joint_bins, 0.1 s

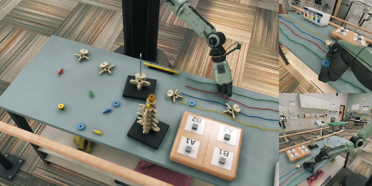R joints -52 34 45 -24 -40 66, 563 565 9, 0 34 -94, 100 9 3, 28, tips 22 24 128, 22 88 131, 8 53 90, -14 48 79. Torso joints 702. Base. Camera 1452 271 1097, -58 -10 -81, -18 98 1

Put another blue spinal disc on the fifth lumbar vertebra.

128 130 121 125 132 132 62 128 128 128 128 128 128 128 128 128 128 128 128 128 128 128 128
